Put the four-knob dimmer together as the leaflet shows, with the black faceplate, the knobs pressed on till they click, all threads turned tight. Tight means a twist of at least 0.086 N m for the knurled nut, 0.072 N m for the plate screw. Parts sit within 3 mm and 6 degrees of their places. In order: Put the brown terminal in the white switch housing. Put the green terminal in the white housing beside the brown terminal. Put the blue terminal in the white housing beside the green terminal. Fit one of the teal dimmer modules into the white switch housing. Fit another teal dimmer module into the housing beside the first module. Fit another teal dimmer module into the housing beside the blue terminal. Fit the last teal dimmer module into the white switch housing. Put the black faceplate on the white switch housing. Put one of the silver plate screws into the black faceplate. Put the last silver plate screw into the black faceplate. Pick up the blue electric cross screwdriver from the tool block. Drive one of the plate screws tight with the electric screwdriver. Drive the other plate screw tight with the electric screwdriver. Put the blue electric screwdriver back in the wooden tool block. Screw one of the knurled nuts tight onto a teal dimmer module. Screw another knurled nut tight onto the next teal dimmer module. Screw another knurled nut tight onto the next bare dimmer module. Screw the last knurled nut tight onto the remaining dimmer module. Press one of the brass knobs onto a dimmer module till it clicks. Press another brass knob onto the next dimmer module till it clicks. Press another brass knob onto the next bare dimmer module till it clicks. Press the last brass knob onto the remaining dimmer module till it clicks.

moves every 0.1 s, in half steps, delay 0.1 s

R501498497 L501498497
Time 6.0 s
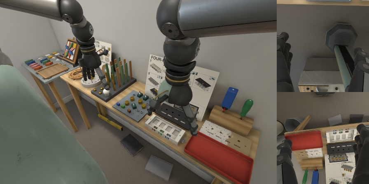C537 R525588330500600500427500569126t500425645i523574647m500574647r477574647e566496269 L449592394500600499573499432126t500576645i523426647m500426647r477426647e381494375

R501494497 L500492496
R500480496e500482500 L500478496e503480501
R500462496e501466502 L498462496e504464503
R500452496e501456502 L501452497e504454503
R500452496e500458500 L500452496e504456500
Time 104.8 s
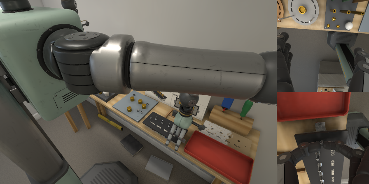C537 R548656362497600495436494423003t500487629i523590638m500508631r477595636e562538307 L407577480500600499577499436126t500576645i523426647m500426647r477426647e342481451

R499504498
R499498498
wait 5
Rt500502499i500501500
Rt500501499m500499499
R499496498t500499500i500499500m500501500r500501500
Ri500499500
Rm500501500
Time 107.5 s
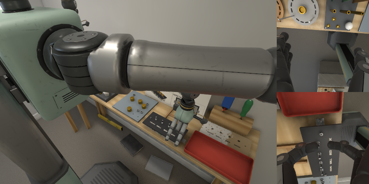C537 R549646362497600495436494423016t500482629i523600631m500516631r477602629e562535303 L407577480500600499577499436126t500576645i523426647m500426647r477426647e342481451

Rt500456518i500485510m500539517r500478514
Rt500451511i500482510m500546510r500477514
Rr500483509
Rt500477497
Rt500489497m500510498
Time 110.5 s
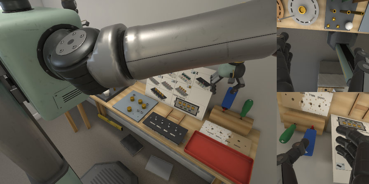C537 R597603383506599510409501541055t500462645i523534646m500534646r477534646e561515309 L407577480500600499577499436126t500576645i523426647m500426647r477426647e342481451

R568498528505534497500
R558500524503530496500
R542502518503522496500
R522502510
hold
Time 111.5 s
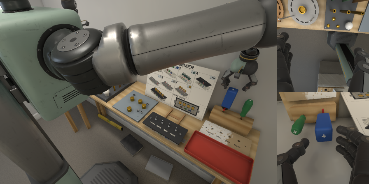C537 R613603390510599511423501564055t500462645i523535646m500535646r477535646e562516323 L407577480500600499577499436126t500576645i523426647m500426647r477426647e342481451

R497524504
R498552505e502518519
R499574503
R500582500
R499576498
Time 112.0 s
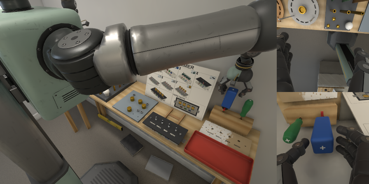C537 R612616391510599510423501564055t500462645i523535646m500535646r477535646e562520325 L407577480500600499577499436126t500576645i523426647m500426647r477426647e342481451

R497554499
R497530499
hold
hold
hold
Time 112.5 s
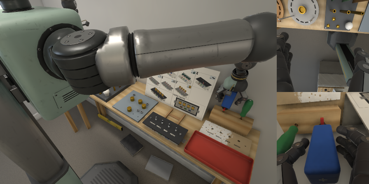C537 R613627391510599511423501564055t500462645i523535646m500535646r477535646e563527327 L407577480500600499577499436126t500576645i523426647m500426647r477426647e342481451

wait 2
Rt500503500i500497500m500497500r500497500
Rt500505500i500495500m500495500r500495500
hold
Rt500505500i500495500m500495500r500495500
Rt500505500i500495500m500495500r500495500
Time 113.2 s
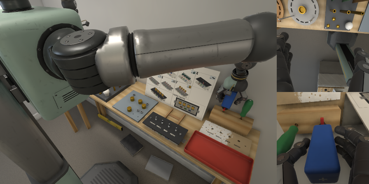C537 R613626391510599511423501564048t500466645i523531646m500531646r477531647e563527327 L407577480500600499577499436126t500576645i523426647m500426647r477426647e342481451

Rt500505500i500495500m500495500r500495500
Rt500505500i500495500m500495500r500495500
Rt500505500i500496500m500501500r500495500
Rt500500499i500495500m500501500r500495500
Rt500507498i500497499m500496499r500497499
Rt500520493i500491497m500489497r500491497
Rt500531487i500485495m500483495r500485495
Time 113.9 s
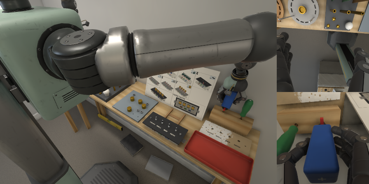C537 R612626391510599511423501564039t500471645i523525647m500527646r477525647e563527327 L407577480500600499577499436126t500576645i523426647m500426647r477426647e342481451

R496486497t500533486i500483495m500482495r500483495
R496466497r500483495
R499438498i500483495m500481495
R497418499
R489410494
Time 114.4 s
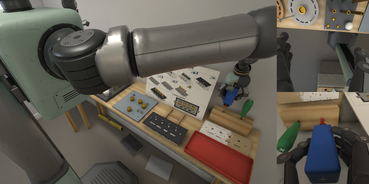C537 R613618391510599511423501564036t500473644i523524646m500527646r477524646e563524325 L407577480500600499577499436126t500576645i523426647m500426647r477426647e342481451

R475418481e495460471
R457442465e495472447
R436474448e495488427
R426494440
R420498438
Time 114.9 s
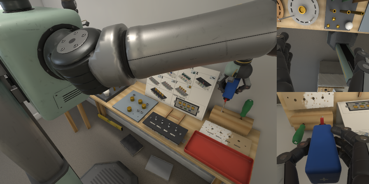C537 R602604382511599511423501564036t500473644i523524646m500527646r477524646e561516312 L407577480500600499577499436126t500576645i523426647m500426647r477426647e342481451

R417500446
R411500460
R407502471
R402502475
R406502478
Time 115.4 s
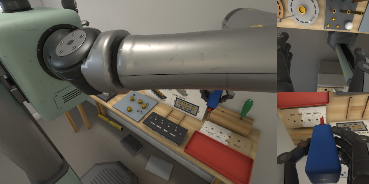C537 R579604370511599511423502564036t500473644i523524646m500527646r477524646e558521292 L407577480500600499577499436126t500576645i523426647m500426647r477426647e342481451

R403502477
R406502478e494504483
R405504476e495498489
R424508480
R450516488
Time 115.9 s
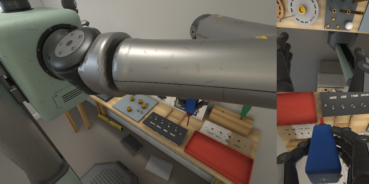C537 R553606364511599511423502564036t500473644i523524646m500527646r477524646e556523285 L407577480500600499577499436126t500576645i523426647m500426647r477426647e342481451

R472516493
R489508496
hold
hold
hold
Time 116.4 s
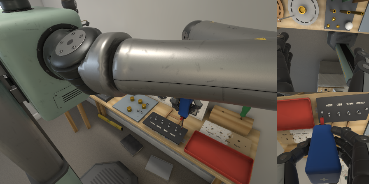C537 R549609363511599511423501564036t500473644i523524646m500527646r477524646e556524285 L407577480500600499577499436126t500576645i523426647m500426647r477426647e342481451

R498514496
R499532494499500503500
R499536494
R498528496
R496514497
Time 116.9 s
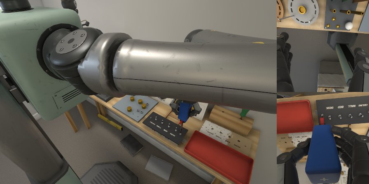C537 R549616362509599510423501564036t500473644i523524646m500527646r477524646e556525285 L407577480500600499577499436126t500576645i523426647m500426647r477426647e342481451

hold
hold
R499496498
hold
R499500498
R497504499
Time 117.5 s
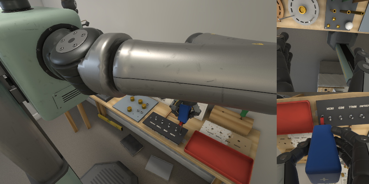C537 R549617362509599510423501564036t500473644i523524646m500527646r477524646e556526285 L407577480500600499577499436126t500576645i523426647m500426647r477426647e342481451

R497506499
R498508496
R498508496
R498508496500500500500
hold
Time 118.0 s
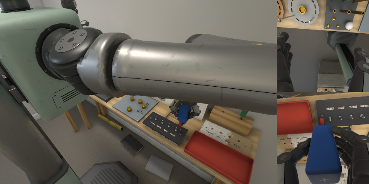C537 R549618362510599511423501564036t500474644i523524646m500527646r477524646e556526285 L407577480500600499577499436126t500576645i523426647m500426647r477426647e342481451

R498508496500502500500
hold
R498508496t500530488i500482494m500480494r500482494
hold
hold
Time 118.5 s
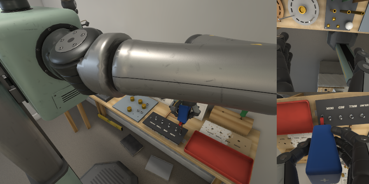C537 R549618362510599511424501565036t500474644i523524646m500527646r477524646e556526285 L407577480500600499577499436126t500576645i523426647m500426647r477426647e342481451

hold
R500508496
hold
R498508496
hold
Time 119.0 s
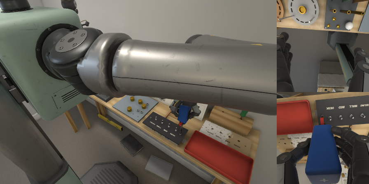C537 R549618362510599511424501565036t500473644i523524646m500527646r477524646e556526285 L407577480500600499577499436126t500576645i523426647m500426647r477426647e342481451

hold
R498510496500502500500
hold
R498508496
hold
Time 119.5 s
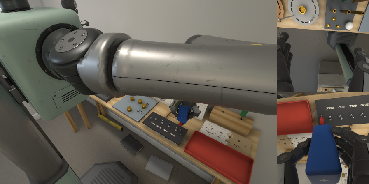C537 R549618362511599511424501565036t500473644i523524646m500527646r477524646e556526285 L407577480500600499577499436126t500576645i523426647m500426647r477426647e342481451

hold
hold
R498508496
hold
R498510496498502501500
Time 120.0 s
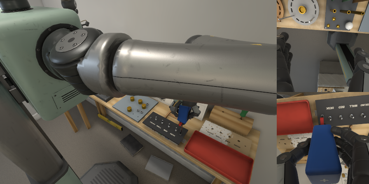C537 R549618362510599511424501565036t500473644i523524646m500527646r477524646e556526286 L407577480500600499577499436126t500576645i523426647m500426647r477426647e342481451

hold
R498508496
hold
hold
R500508496
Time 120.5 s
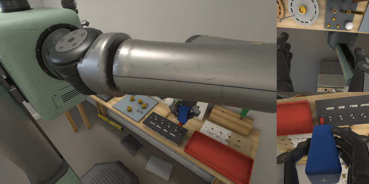C537 R549619362510599510425501566036t500473644i523524646m500527646r477524646e556526286 L407577480500600499577499436126t500576645i523426647m500426647r477426647e342481451

hold
R498508496500502500500
hold
R498510496
hold
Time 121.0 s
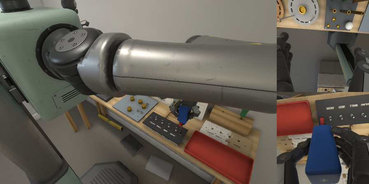C537 R549619362511599510425501566036t500473644i523524646m500527646r477524646e556526286 L407577480500600499577499436126t500576645i523426647m500426647r477426647e342481451

R498508496
hold
R499498498500500500500
hold
hold
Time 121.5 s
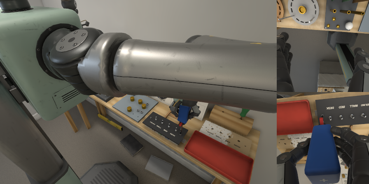C537 R549619362510599510424501565036t500473644i523523646m500526646r477524646e556526286 L407577480500600499577499436126t500576645i523426647m500426647r477426647e342481451

hold
hold
R499478498
R496456500
R477440517t500532485i500484494m500482494r500483494
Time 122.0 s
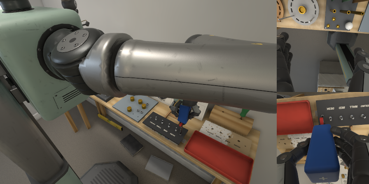C537 R549618362510599510424501564036t500473645i523523646m500526647r477524646e556526286 L407577480500600499577499436126t500576645i523426647m500426647r477426647e342481451

R452428538
R427460547
R420490560e525460614
R424502564e515452627
R426502563501500502500e503450629
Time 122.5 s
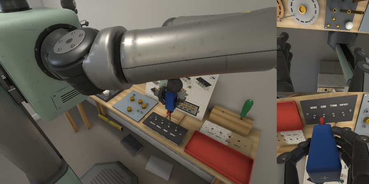C537 R533608375511599511425501566036t500474644i523524646m500527647r477524646e561518303 L407577479500600499577499436126t500576645i523426647m500426647r477426647e342481451

R426500559e492462625
R425498553e483474620
R436498543e480484600
R455498532
R478498515
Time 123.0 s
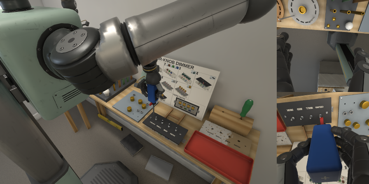C537 R514609390511599511425501566036t500474644i523524646m500527647r477524646e558508337 L407577480500600499577499436126t500576645i523426647m500426647r477426647e342481451

hold
hold
hold
hold
hold
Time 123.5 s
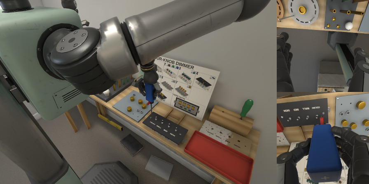C537 R513609391510599511425500566036t500474644i523524646m500527647r477524646e557508341 L407577480500600499577499436126t500576645i523426647m500426647r477426647e342481451

R494510501
R490524502
R494528501
R498522496
R498512496t500530487m500480494r500482494
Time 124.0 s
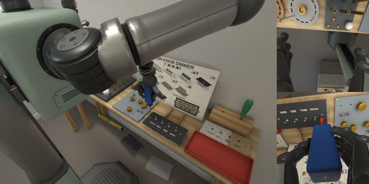C537 R511614392510599511425500566036t500474644i523524646m500527647r477524646e557511344 L407577480500600499577499436126t500576645i523426647m500426647r477426647e342481451

R498502496
hold
hold
hold
R499502498
R499506498500502500500
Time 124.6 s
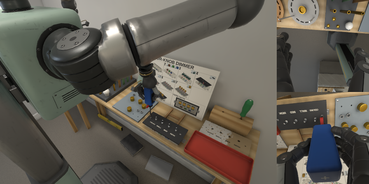C537 R511616392510599512425500566036t500474644i523524646m500527647r477524646e558513344 L407577480500600499577499436126t500576645i523426647m500426647r477426647e342481451

R501508497
R501508497
R498510496
hold
R500508496
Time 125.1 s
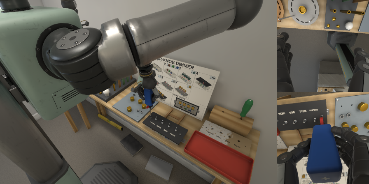C537 R511617392510599512425500566036t500474644i523524646m500527647r477524646e558514345 L407577480500600499577499436126t500576645i523426647m500426647r477426647e342481451

hold
hold
hold
hold
R500508496500502500500
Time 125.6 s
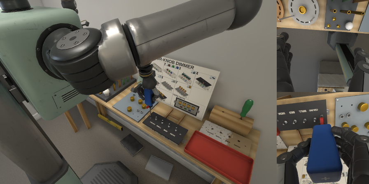C537 R511617392510599512425500566036t500474644i523524646m500527647r477524646e558514345 L407577480500600499577499436126t500576645i523426647m500426647r477426647e342481451

hold
hold
hold
R500508496
hold
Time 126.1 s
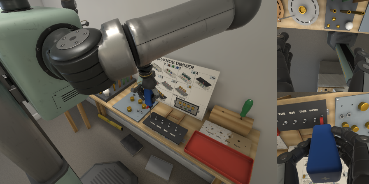C537 R511618392511599512426500567036t500474644i523524646m500527647r477524646e557514345 L407577480500600499577499436126t500576645i523426647m500426647r477426647e342481451

hold
hold
hold
hold
R500508496501502502500
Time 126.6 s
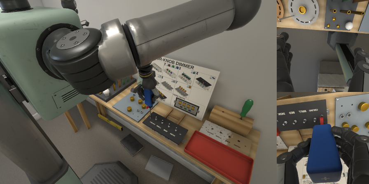C537 R511618392511599512426500567036t500474644i523524646m500527647r477524646e557514346 L407577480500600499577499436126t500576645i523426647m500426647r477426647e342481451

hold
hold
hold
hold
R500508496
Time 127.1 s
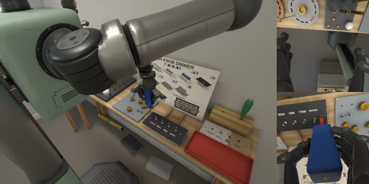C537 R511618392511599512426500567036t500474644i523524646m500527647r477524646e558514345 L407577480500600499577499436126t500576645i523426647m500426647r477426647e342481451

hold
R500508496498502501500
hold
hold
hold
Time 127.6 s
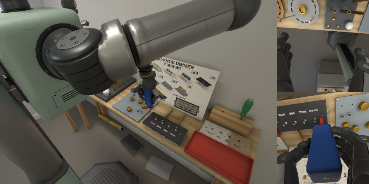C537 R511618392511599511427500568036t500474644i523524646m500527647r477524646e558514346 L407577480500600499577499436126t500576645i523426647m500426647r477426647e342481451

hold
hold
hold
R500508496
hold
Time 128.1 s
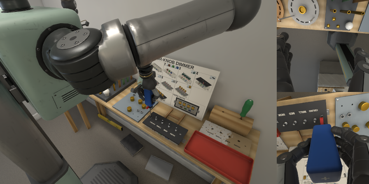C537 R511618392511599511427500568036t500474644i523524646m500527647r477524646e558515346 L407577480500600499577499436126t500576645i523426647m500426647r477426647e342481451

R499508494500502500500
hold
R500508496
hold
hold
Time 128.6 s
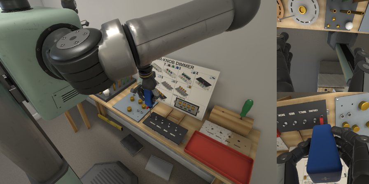C537 R511618392511599512427500568036t500474644i523524646m500527647r477525646e558515346 L407577480500600499577499436126t500576645i523426647m500426647r477426647e342481451

hold
hold
R500496496500500500500
hold
hold
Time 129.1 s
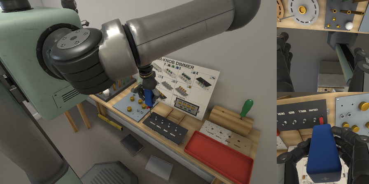C537 R512618393511599511425501566036t500474644i523524646m500527647r477525646e558515346 L407577480500600499577499436126t500576645i523426647m500426647r477426647e342481451

R499498498
hold
R499496498
R499478498
R501456497
R523434492t500531485i500483495m500481494r500482494
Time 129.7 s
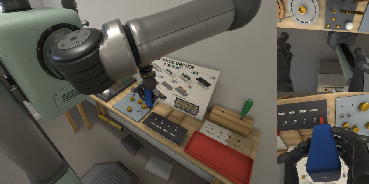C537 R512618392510599511425501566036t500474644i523524646m500527647r477525646e557514346 L407577480500600499577499436126t500576645i523426647m500426647r477426647e342481451

R551424481
R575458472
R595480471e516510393
R604492471500500500500e510518398
R604492473502498499500e502520406
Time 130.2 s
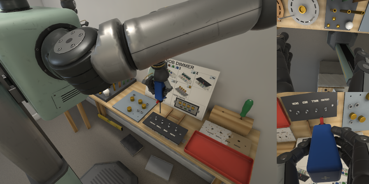C537 R524605389511599511426500567036t500474644i523524646m500527647r477524646e560510324 L407577479500600499577499436126t500576645i523426647m500426647r477426647e342481451

R599492471e497518418
R597490470e494514430
R595490471
R600490473499498498500
R602492472
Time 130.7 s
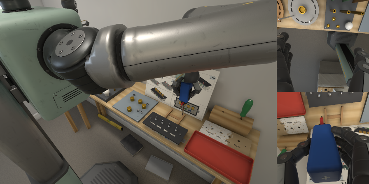C537 R556604381511599512425500567036t500474644i523524646m500527647r477524646e560515301 L407577480500600499577499436126t500576645i523426647m500426647r477426647e342481451

R601492475
R600492487502500499500
R600492497e503494516
R600492515e508486540
R597494532e512482567
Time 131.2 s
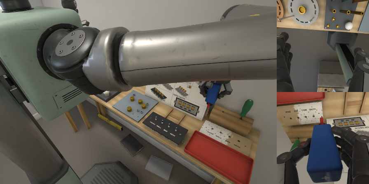C537 R584603376510599512425500566036t500474644i523524646m500527647r477524646e559517297 L407577479500600499577499436126t500576645i523426647m500426647r477426647e342481451

R592496545
R586494552
R568496546
R546496532
R523494516
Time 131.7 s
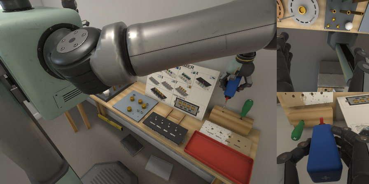C537 R609603388510599512425500566036t500474644i523524646m500527647r477524646e562515317 L408577480500600499577499436126t500576645i523426647m500426647r477426647e342481451

hold
R497494499
hold
R498496501499500498500
R500504500500500500500
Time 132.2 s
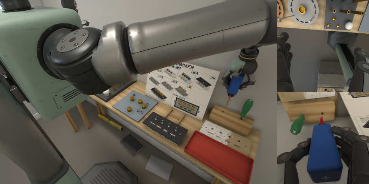C537 R612603390511599512425500566036t500474644i523524646m500527647r477524646e562515321 L407577479500600499577499436126t500576645i523426647m500426647r477426647e342481451

R503512501500500504500
R502516499t500530487i500482494m500480494
R499518498
R499520498
R499524498
